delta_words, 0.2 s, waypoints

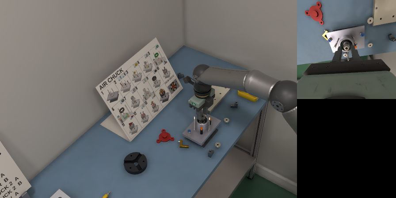R 125 1124 1037, 0 100 -1, 69 0 72, 29. Base. Camera 1256, -6 70 71, 100 9 0

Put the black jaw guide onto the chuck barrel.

R left 6 up 39 near 3 ccw 1 B500500500
